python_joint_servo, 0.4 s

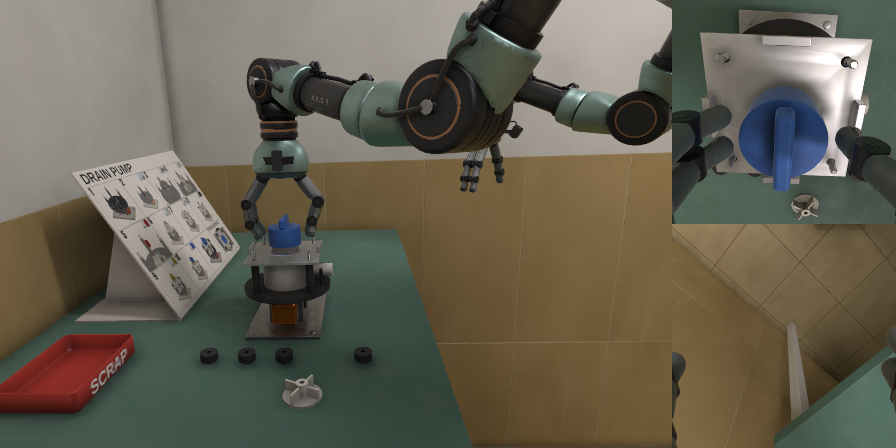R joints 16 8 95 9 -111 -89, 494 -285 175, 0 0 -100, 0 100 0, 126, tips 0 -75 146, 12 74 147, -12 74 147. L joints 27 3 77 2 -104 43, 559 262 160, 0 1 -100, -72 -69 -1, 67, tips 0 43 145, 12 -42 146, -12 -42 146. Torso joints 870. Base. Camera -32 699 349, 71 -66 -24, -69 -72 -3
right.servo_j([0.281, 0.147, 1.663, 0.152, -1.943, -1.556])
right.gripper.move(0.126)
right.move_thumb(0.000, -0.075, 0.146)
right.move_index(0.012, 0.074, 0.147)
right.move_middle(-0.012, 0.074, 0.147)
left.servo_j([0.470, 0.054, 1.349, 0.041, -1.811, 0.748])
left.gripper.move(0.067)
left.move_thumb(0.000, 0.043, 0.145)
left.move_index(0.012, -0.042, 0.146)
left.move_middle(-0.012, -0.042, 0.146)
torso.move(0.870)
base.move(0.000, 0.000, 0.000)

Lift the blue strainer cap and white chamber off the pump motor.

left.gripper.move(0.057)
left.move_thumb(0.000, 0.038, 0.145)
left.move_index(0.012, -0.037, 0.146)
left.move_middle(-0.012, -0.037, 0.146)
